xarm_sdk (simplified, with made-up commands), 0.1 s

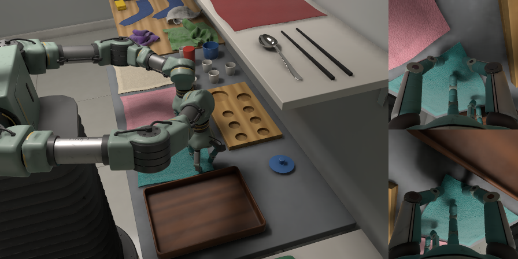R 569 -94 26, -1 0 -100, -100 0 1, 40, tips 0 -28 147, 24 14 147, -24 14 147. L 569 89 27, 0 0 -100, 100 0 0, 40, tips 0 28 147, 24 -14 146, -24 -14 146. Base. Camera 374 -932 899, 16 74 -65, 96 -26 -6
right.set_servo_cartesian([569.1, -93.7, 25.6, 179.6, 0.0, -90.1])
right.set_gripper_position(239)
right.move_thumb(0.0, -28.1, 146.7)
right.move_index(24.2, 14.0, 146.6)
right.move_middle(-24.2, 14.0, 146.6)
left.set_servo_cartesian([569.1, 89.3, 27.3, -179.9, -0.2, 89.9])
left.set_gripper_position(241)
left.move_thumb(0.0, 28.3, 146.8)
left.move_index(24.2, -14.1, 146.5)
left.move_middle(-24.3, -14.1, 146.5)
base.move(0.0, 0.0, 0.0)

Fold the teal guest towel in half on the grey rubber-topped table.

right.set_servo_cartesian([568.9, -93.6, 25.6, 179.6, 0.1, -90.1])
right.set_gripper_position(243)
right.move_thumb(0.0, -28.4, 146.4)
right.move_index(24.5, 14.3, 146.7)
right.move_middle(-24.5, 14.3, 146.7)
left.set_servo_cartesian([569.1, 89.0, 27.3, -179.9, -0.2, 89.9])
left.set_gripper_position(239)
left.move_index(24.2, -14.3, 147.0)
left.move_middle(-24.1, -14.1, 147.0)
base.move(-0.2, 0.0, 0.0)
